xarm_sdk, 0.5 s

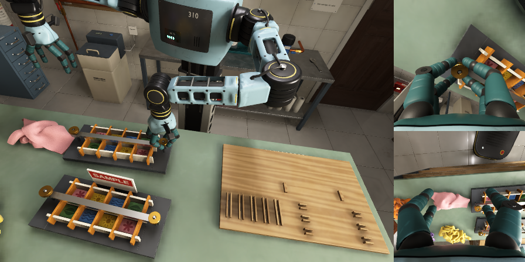R 388 -356 1093, 0 0 -100, -20 98 0, 93, tips 19 -54 131, 19 55 131, -19 55 131, -19 -55 131. L 424 66 938, 1 1 -100, 74 -68 0, 8, tips 19 13 130, 19 -12 130, -19 -13 130, -19 13 130. Base. Camera 802 300 1500, -63 -20 -75, -37 92 7
right.set_servo_cartesian([388.3, -356.3, 1092.5, 179.8, -0.2, -168.4])
right.set_gripper_position(705)
right.move_thumb(18.6, -53.8, 131.4)
right.move_index(18.6, 55.0, 131.5)
right.move_middle(-18.6, 55.0, 131.5)
right.move_ring(-18.6, -55.0, 131.5)
left.set_servo_cartesian([423.9, 66.2, 938.4, 180.0, -0.6, 47.3])
left.set_gripper_position(64)
left.move_thumb(18.7, 12.5, 130.2)
left.move_index(18.6, -12.1, 129.8)
left.move_middle(-18.6, -12.7, 130.1)
left.move_ring(-18.6, 12.8, 130.1)
base.move(0.0, 0.0, 0.0)

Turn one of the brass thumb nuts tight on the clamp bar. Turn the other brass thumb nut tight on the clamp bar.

right.set_servo_cartesian([413.3, -332.0, 1074.9, 179.9, 0.2, -113.4])
right.set_gripper_position(408)
right.move_thumb(18.6, -32.7, 131.4)
right.move_index(18.6, 34.7, 131.5)
right.move_middle(-18.6, 34.7, 131.5)
right.move_ring(-18.6, -34.7, 131.5)
left.set_servo_cartesian([424.3, 66.3, 938.2, 179.6, -0.5, 97.7])
left.set_gripper_position(249)
left.move_thumb(18.7, 24.5, 131.2)
left.move_index(18.6, -24.4, 130.8)
left.move_middle(-18.6, -24.0, 130.9)
left.move_ring(-18.6, 24.7, 130.9)
base.move(0.0, -0.1, 0.0)
